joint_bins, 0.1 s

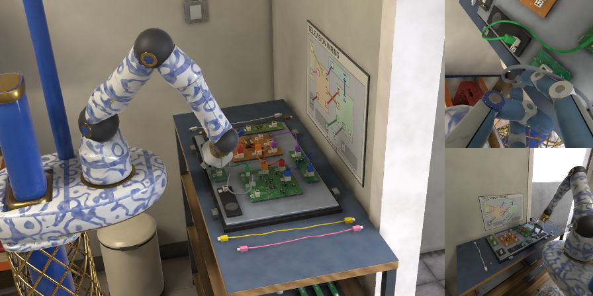R joints 48 37 26 127 37 49 32, 377 36 98, -2 75 -66, 2 -66 -75, 21, tips 0 28 102, 13 5 150, -13 4 151. Torso joints 591. Base. Camera 106 -1583 1053, 16 86 -49, 97 -22 -6

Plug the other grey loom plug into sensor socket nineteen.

125 131 127 123 125 129 128 10 128 128 128 128 128 128 128 128 128 128 128 128 128
